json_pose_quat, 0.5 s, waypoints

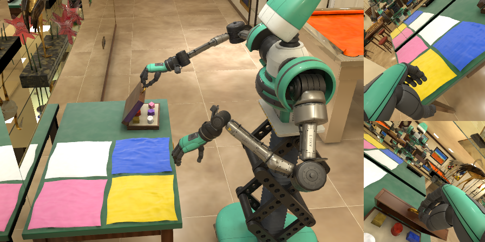R 564 -354 995, 45 -3 -89, 89 -6 45, 0, tips 15 42 123, 21 53 125, 5 54 124, -13 56 121, -28 52 110. L 419 208 962, -1 -8 -100, -99 15 0, 56, tips 15 -11 125, 21 -82 125, 4 -82 125, -12 -83 121, -28 -85 109. Base. Camera 553 1288 1806, -8 -84 -53, -100 10 0
{"right": {"position": [0.564, -0.354, 0.995], "rotation": [0.169, 0.711, 0.665, 0.156], "gripper": 0.000, "thumb": [0.015, 0.042, 0.123], "index": [0.021, 0.053, 0.125], "middle": [0.005, 0.054, 0.124], "ring": [-0.013, 0.056, 0.121], "little": [-0.028, 0.052, 0.110]}, "left": {"position": [0.419, 0.208, 0.962], "rotation": [0.029, 0.649, -0.759, 0.027], "gripper": 0.056, "thumb": [0.015, -0.011, 0.125], "index": [0.021, -0.082, 0.125], "middle": [0.004, -0.082, 0.125], "ring": [-0.012, -0.083, 0.121], "little": [-0.028, -0.085, 0.109]}, "base": [0.000, 0.000, 0.000]}

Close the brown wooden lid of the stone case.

{"right": {"position": [0.517, -0.351, 0.949], "rotation": [0.202, 0.702, 0.655, 0.191], "thumb": [0.016, 0.044, 0.122], "index": [0.021, 0.051, 0.124], "little": [-0.028, 0.053, 0.110]}, "left": {"position": [0.420, 0.208, 0.962], "thumb": [0.015, -0.012, 0.125], "index": [0.021, -0.081, 0.125], "little": [-0.028, -0.084, 0.109]}}
